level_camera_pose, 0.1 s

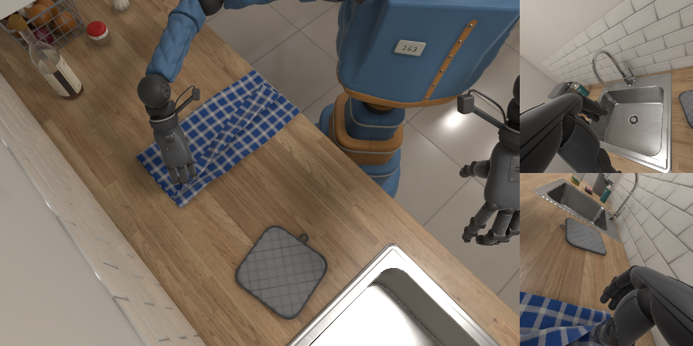R -187 893 385, 0 100 -2, 29 -2 -96, 34, tips 17 21 124, 26 72 125, 6 72 125, -15 73 121. L 365 624 199, 0 100 -1, 7 1 100, 96, tips 17 13 122, 29 -105 124, 6 -107 125, -18 -107 121. Camera 990, 0 92 38, 100 0 0
R453723346500600498529498404034t500500500i500500500m500500500r500500500 L591656300500600499507501600096t500500500i500500500m500500500r500500500

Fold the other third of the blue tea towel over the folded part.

R457724352501600499544499410034i500499500m500499500 Li500498500r500501500
